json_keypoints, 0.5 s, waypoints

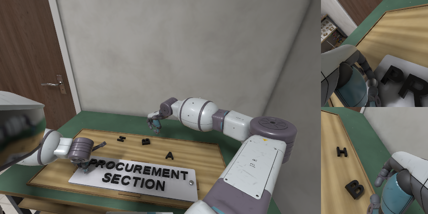R 800 -198 119, 0 1 -100, 82 57 0, 9, tips 24 37 134, 26 79 136, 9 54 93. L 581 175 16, 1 0 -100, -61 -79 0, 5, tips 22 -40 132, 27 -76 134, 9 -56 78. Base. Camera 28 -204 689, 89 -4 -46, -2 -100 5
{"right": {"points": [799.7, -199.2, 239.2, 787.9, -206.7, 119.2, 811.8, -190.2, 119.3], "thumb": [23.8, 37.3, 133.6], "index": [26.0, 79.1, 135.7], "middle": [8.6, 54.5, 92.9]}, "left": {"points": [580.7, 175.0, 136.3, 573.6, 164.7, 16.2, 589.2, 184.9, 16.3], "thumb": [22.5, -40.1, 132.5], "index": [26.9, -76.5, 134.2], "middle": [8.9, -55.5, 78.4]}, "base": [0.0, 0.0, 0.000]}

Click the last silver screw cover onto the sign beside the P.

{"right": {"points": [799.1, -200.1, 240.1, 787.3, -207.6, 120.0, 811.2, -191.1, 120.2], "thumb": [22.9, 36.6, 133.8], "index": [25.8, 79.0, 135.6], "middle": [8.6, 54.6, 92.1]}, "left": {"points": [581.9, 175.0, 136.3, 575.3, 166.9, 16.3, 587.6, 182.7, 16.2], "thumb": [26.1, -55.0, 126.8], "index": [28.9, -61.5, 127.6], "middle": [8.8, -55.5, 78.3]}, "base": [-0.2, 0.3, 0.000]}
